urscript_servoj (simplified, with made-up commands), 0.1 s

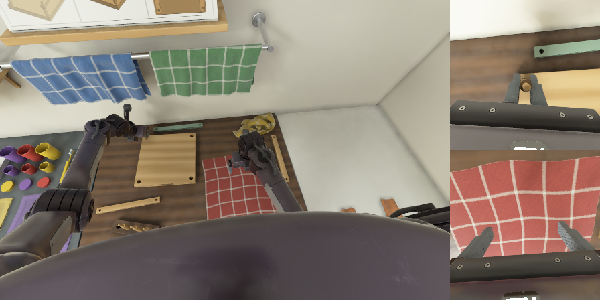R joints -4 1 -14 96 -1 -92 15, 422 -135 843, 0 0 -100, 0 -100 0, 110. L joints 35 21 -16 43 -36 -39 28, 669 307 833, 43 -9 -90, -21 -98 -1, 15. Torso joints 862. Base. Head -8 60. Camera 123 -8 1556, 49 -7 -87, -14 -99 0
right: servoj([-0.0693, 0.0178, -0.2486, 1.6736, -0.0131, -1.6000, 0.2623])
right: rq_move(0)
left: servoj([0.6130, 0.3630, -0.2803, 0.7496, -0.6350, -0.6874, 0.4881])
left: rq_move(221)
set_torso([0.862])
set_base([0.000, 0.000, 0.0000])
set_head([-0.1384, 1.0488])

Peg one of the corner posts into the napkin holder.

left: servoj([0.6133, 0.3644, -0.2777, 0.7501, -0.6427, -0.6941, 0.4909])
left: rq_move(254)
set_base([0.000, 0.000, -0.0003])
